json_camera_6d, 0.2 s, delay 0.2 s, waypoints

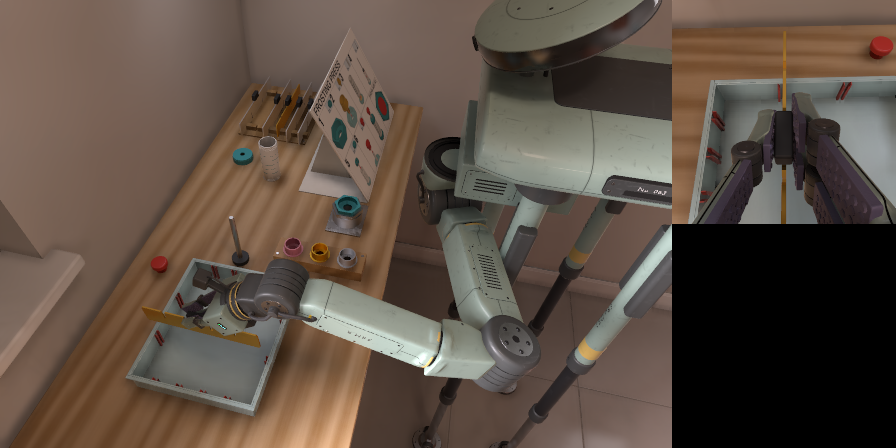R -257 168 876, -72 29 63, 27 -71 64, 11. Base. Camera 910, 0 -67 -74
{"arm": {"position": [-0.257, 0.168, 0.876], "rotation": [-0.635, -0.637, -0.436, 0.274, -0.714, 0.644], "gripper": 0.011}, "base": [0.000, 0.000, 0.000]}

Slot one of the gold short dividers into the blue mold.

{"arm": {"position": [-0.256, 0.177, 0.884], "rotation": [-0.639, -0.627, -0.446, 0.251, -0.718, 0.649], "gripper": 0.000}, "base": [0.000, 0.000, 0.000]}
